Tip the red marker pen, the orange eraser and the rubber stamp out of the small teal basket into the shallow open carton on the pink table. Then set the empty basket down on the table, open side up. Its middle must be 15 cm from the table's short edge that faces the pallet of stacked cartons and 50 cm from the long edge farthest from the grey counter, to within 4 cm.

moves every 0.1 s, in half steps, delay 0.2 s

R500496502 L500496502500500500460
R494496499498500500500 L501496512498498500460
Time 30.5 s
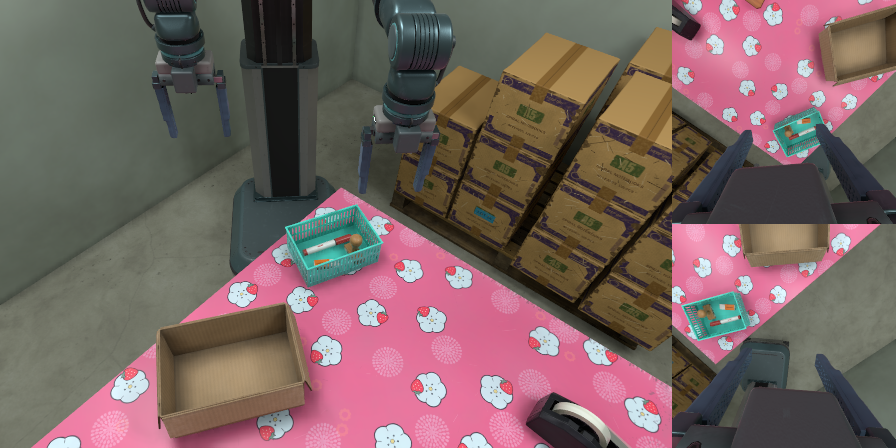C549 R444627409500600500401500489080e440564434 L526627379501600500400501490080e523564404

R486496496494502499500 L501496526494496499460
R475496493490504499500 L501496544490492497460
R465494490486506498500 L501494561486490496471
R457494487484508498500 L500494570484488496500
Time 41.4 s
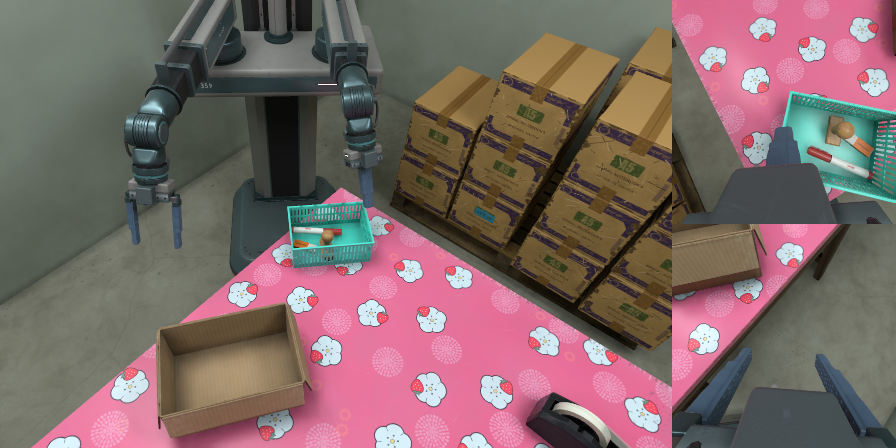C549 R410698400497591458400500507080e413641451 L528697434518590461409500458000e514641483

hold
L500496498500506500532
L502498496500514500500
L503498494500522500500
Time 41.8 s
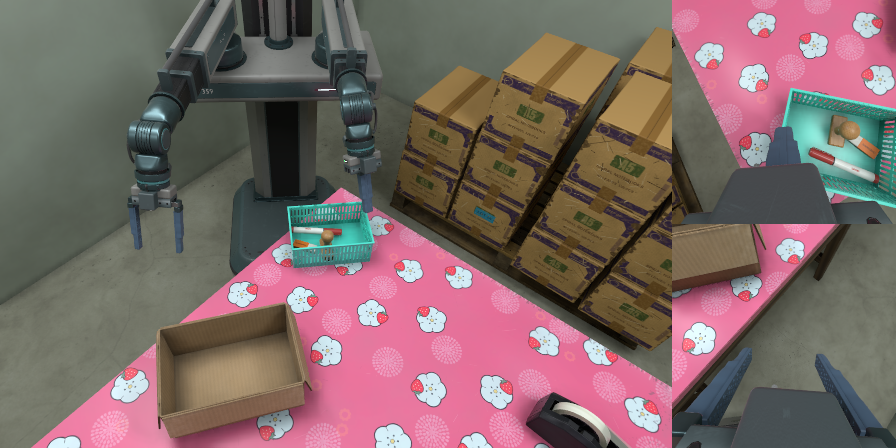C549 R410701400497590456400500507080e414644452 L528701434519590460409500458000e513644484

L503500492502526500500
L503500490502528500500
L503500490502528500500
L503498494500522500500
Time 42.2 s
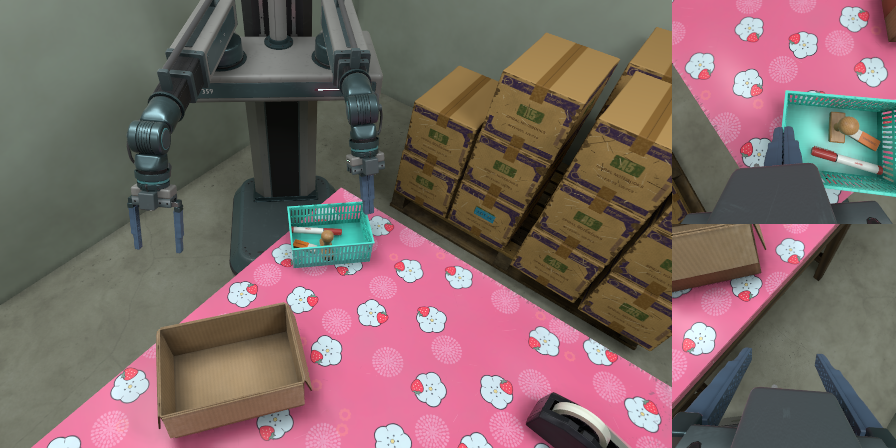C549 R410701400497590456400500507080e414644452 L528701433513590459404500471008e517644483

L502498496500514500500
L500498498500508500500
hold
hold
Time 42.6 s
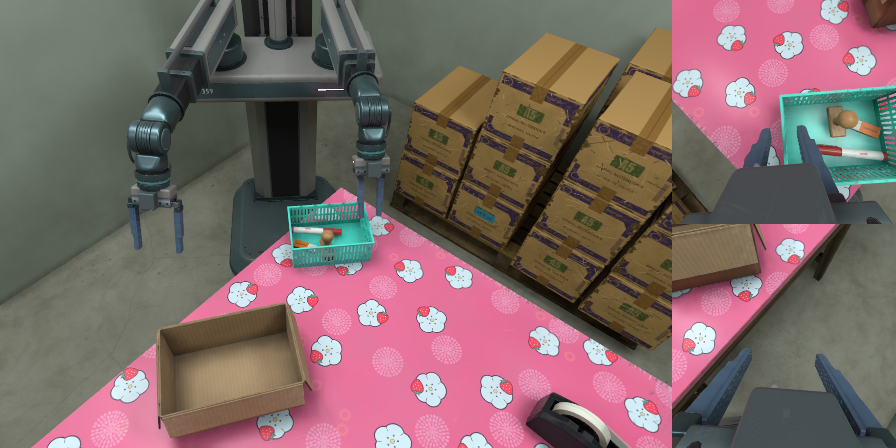C549 R410701400497590456400500507080e414644452 L529701431506591458401500486032e520644482

hold
R500502502 L500502502
R500514502e500516500 L500514502e500516502
R500530502e500532500 L500530502e500532502
R500544502e500542496 L500546502e500542498
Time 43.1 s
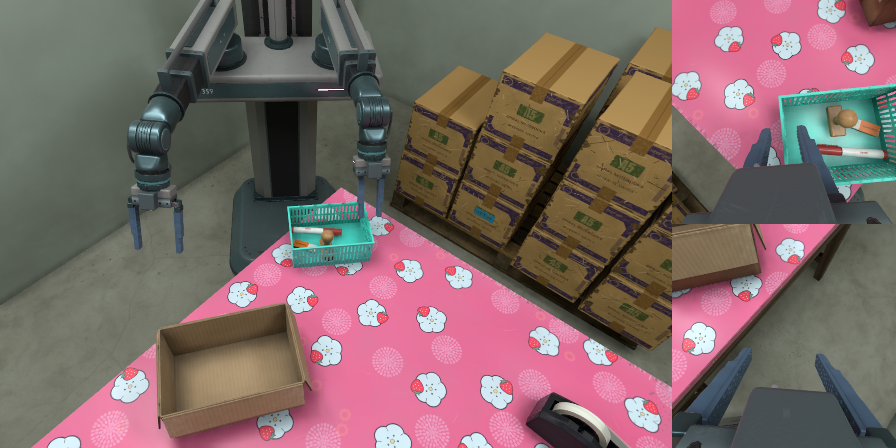C549 R410701400497590456400500507080e414645452 L529702431505591458401500488032e521645481

R500556502e499546492 L500556502e501546494
R500556500e499546492 L500556502e501546494
R500554500e500546496 L500554502e500546496
R500552502e500546500 L500552502e500546500
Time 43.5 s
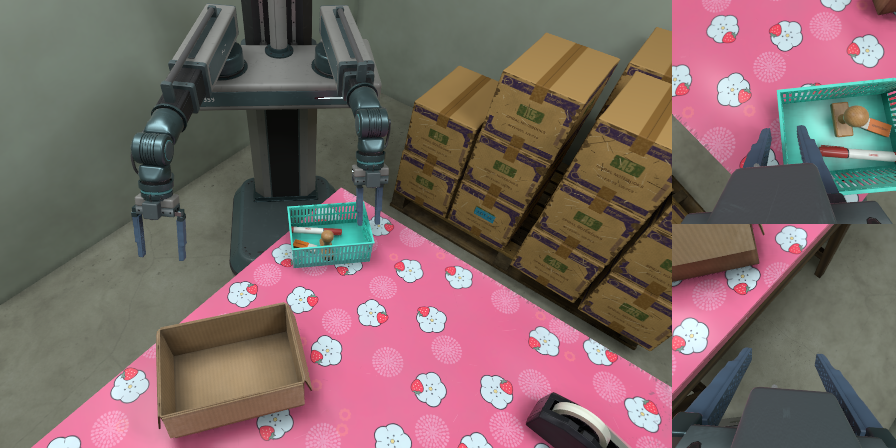C549 R410710400497590457400500507080e413653452 L529710431505591459401500488032e521653481

R500548502e502546502 L500548502e500546502
R500538502e501544510 L500538502e499544508
R502520502e501526508 L500522502e499526508
hold
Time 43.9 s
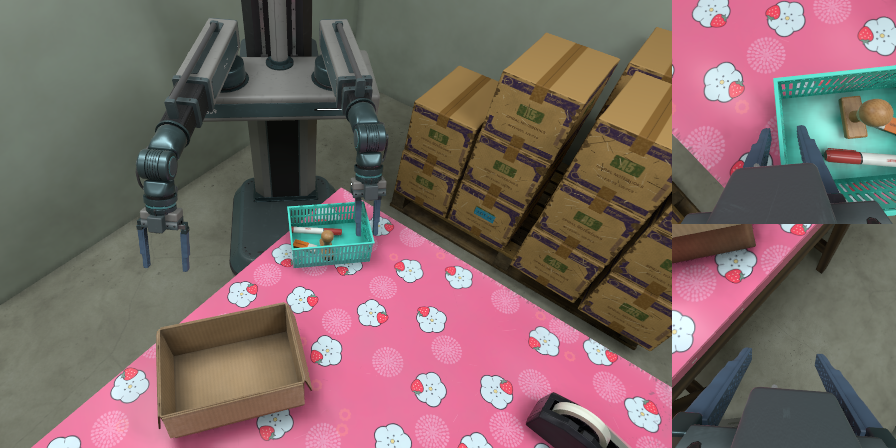C549 R410720400497591458400500507080e413663451 L529720431505591459401500488032e521663481

hold
hold
hold
L502498502500500500468
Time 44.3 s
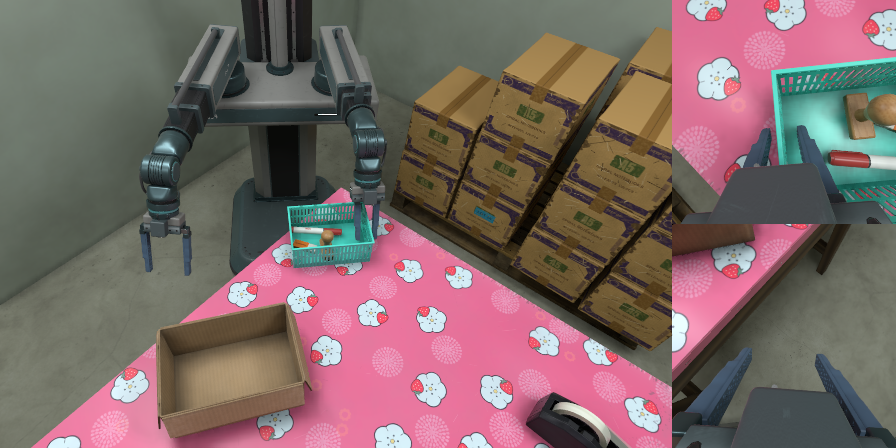C549 R411723400497590456400500507080e414666452 L529723431505591458401500488032e521666481

hold
hold
hold
hold
hold
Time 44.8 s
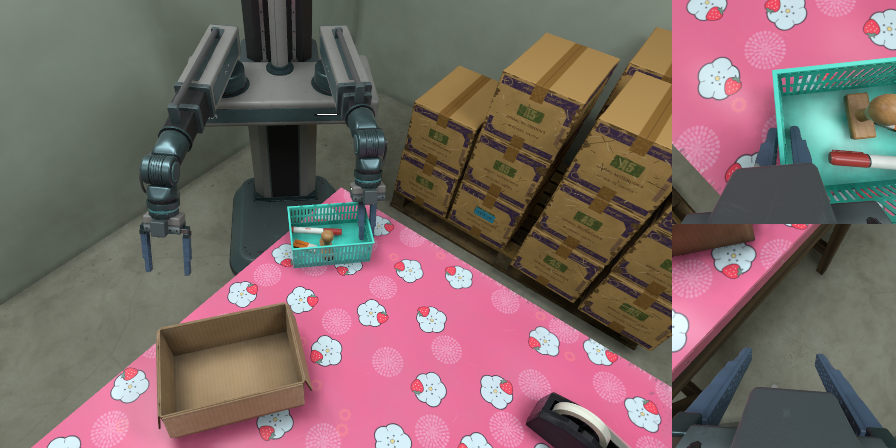C549 R411723400497590456400500507080e414666452 L529723431505591458401500488008e521666481

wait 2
R500494502 L500494502
R500486502e500488500 L500486502e500488502
R500472502e500474500 L500470502e500474502
R500456502e500462502 L500456502e500462504
R500442502e499454506 L498442502e499454508
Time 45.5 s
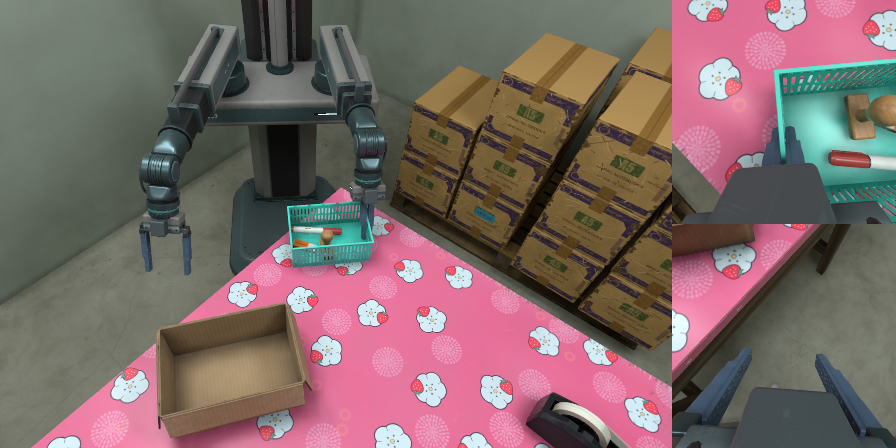C549 R411722400497590456400500507080e414665452 L529722431506591458401500487004e521665481

R500436502e501454510 L498436502e501454510
R500438502e499454508 L500438502500500502500e501454508
R500442502e500454502 L500440502e502454504
R500442502e500454502 L500440502e502454502
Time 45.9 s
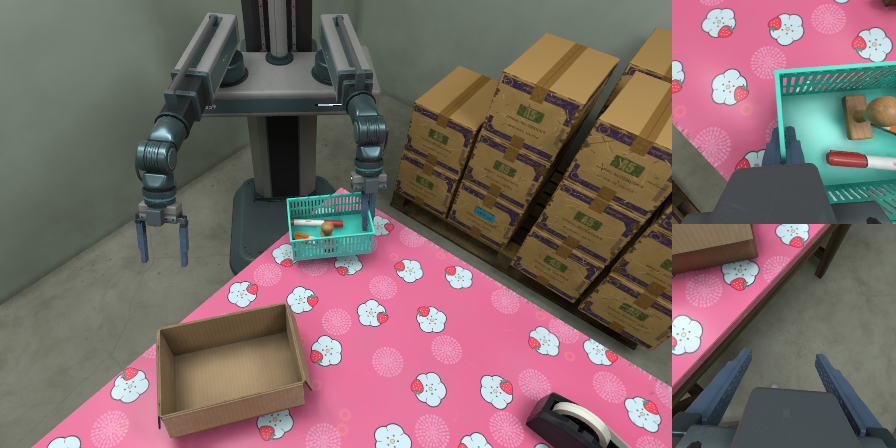C549 R410712400497589455400500507080e414656453 L529713431506590457401501488004e520656482

R500442502e500454502 L500442502e502454502
R500442502e500454502 L500442502e502454500
R500446500e500454498 L500446502e502454498
R500458502e499456492 L500458502e501456492
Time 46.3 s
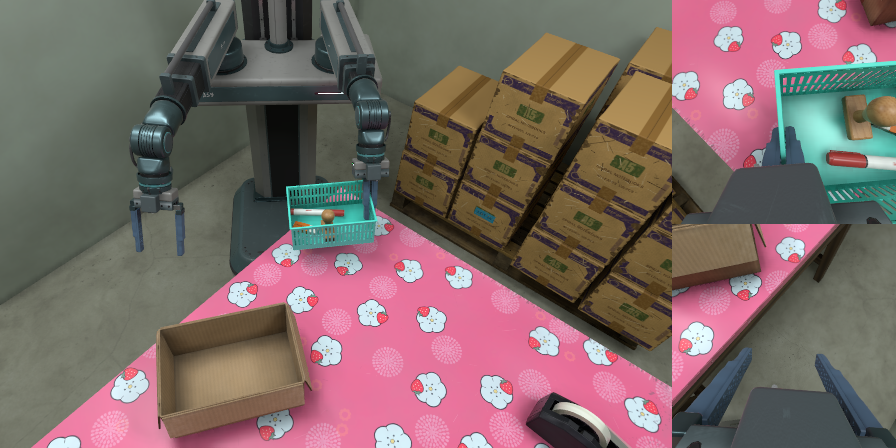C549 R410702400497589455400500507080e414646453 L529702431506590456401501488004e520646483

R500474502e499474494 L500474502e501474492
hold
hold
hold
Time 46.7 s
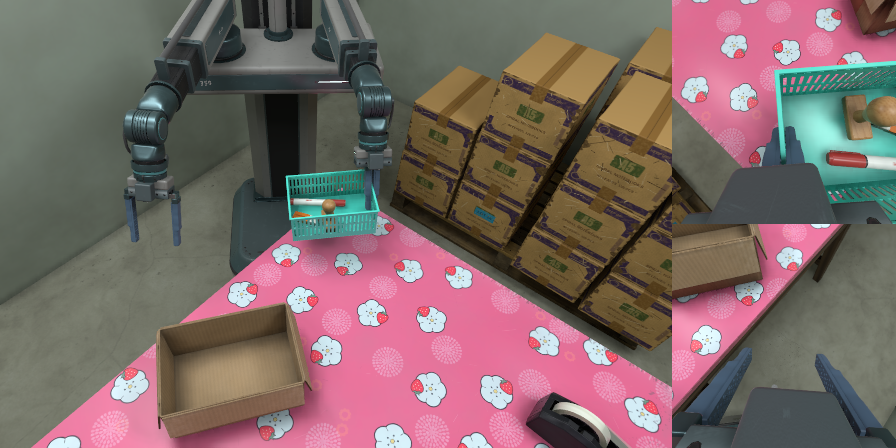C549 R410694400497590456400500507080e414638452 L529695431506591458401501488004e521638482

hold
L504494482496504498500
L511490459493510493500
L516486433490516487500
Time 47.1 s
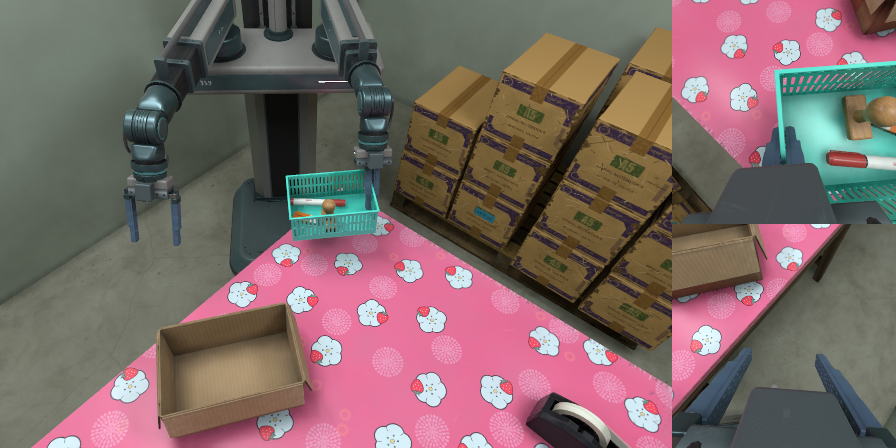C549 R410694400497590456400500507080e414638452 L529695431506590458401501488004e520638482

L518482416486518482500
L516476401485522478500
L515472393483524478500
L513470389483524478500
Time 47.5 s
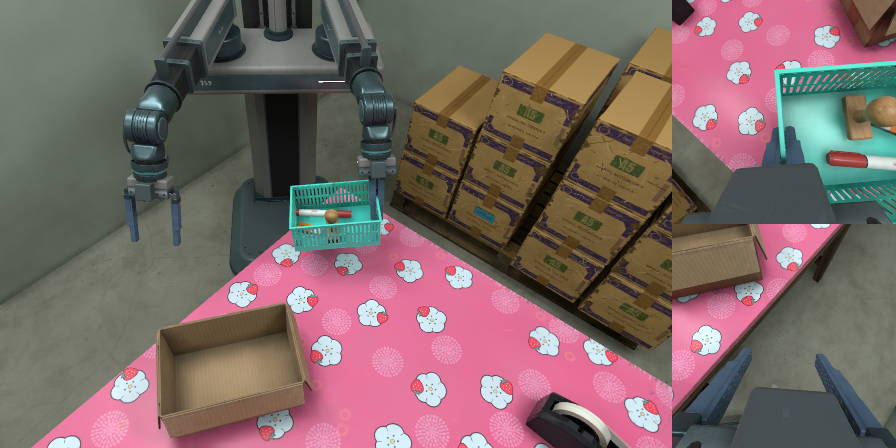C549 R410694400497590456400500507080e414638452 L532692418510587451400509497004e521638473

L513468389483524476500
L513466391483524476500
L517464395483524476500
L522462398483524474500
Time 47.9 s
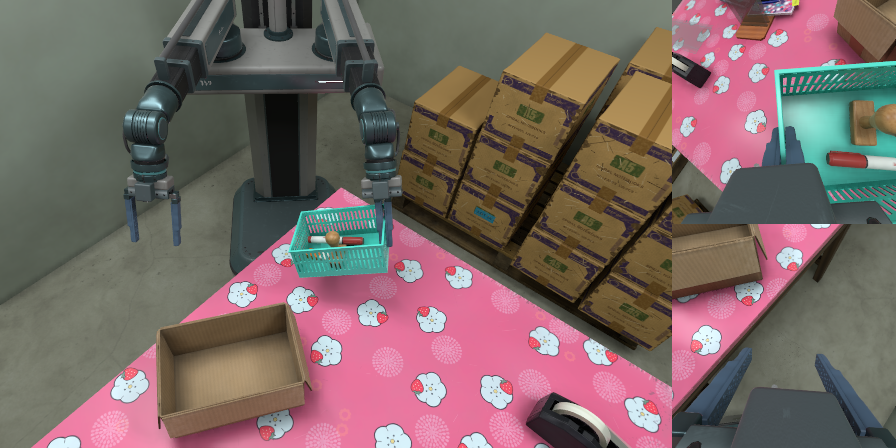C549 R410694400497590456400500507080e414638452 L535687394515578440405527512004e522638457

L526462398483524474500
L524460398483522474500
L522458398481520474500
L518456397481520476500
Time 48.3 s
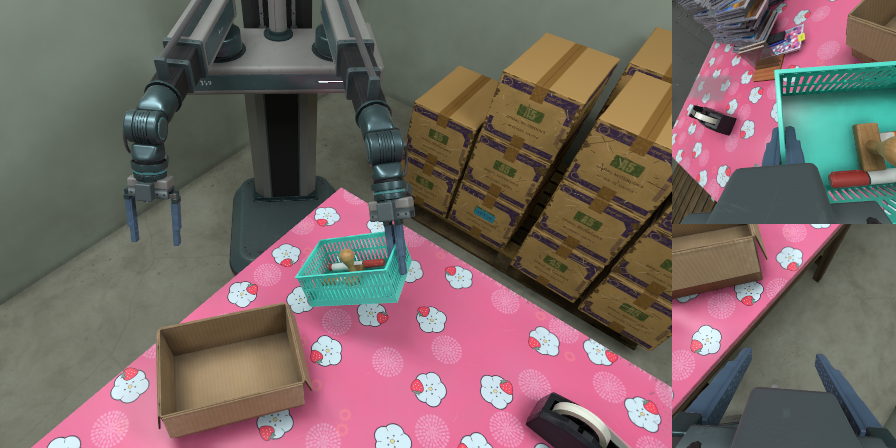C549 R410694400497590456400500507080e414638452 L539680372517568428415547524004e524638442

L511454397481520476500
L499452395481518477500
L484452395480516481500
L470452398480516485500
